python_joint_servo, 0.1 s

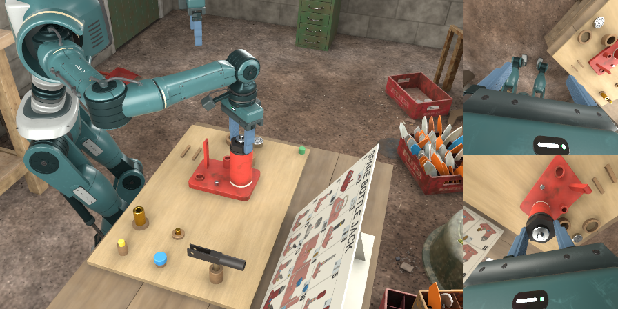R joints 89 67 -85 86 -91 94 -6, 478 -430 152, 0 0 -100, -42 91 0, 49. L joints 120 4 -98 82 -60 89 -104, 413 -54 286, 0 0 -100, 0 -100 0, 110. Torso joints 405. Base. Camera 296 -1338 828, 14 78 -61, 99 -17 0
right.servo_j([1.553, 1.173, -1.482, 1.497, -1.581, 1.644, -0.106])
right.gripper.move(0.049)
left.servo_j([2.088, 0.074, -1.714, 1.437, -1.047, 1.550, -1.822])
left.gripper.move(0.110)
torso.move(0.405)
base.move(0.000, 0.000, 0.000)

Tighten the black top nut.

right.servo_j([1.540, 1.173, -1.466, 1.498, -1.586, 1.648, 0.356])
right.gripper.move(0.034)
left.servo_j([2.088, 0.074, -1.713, 1.435, -1.047, 1.551, -1.823])
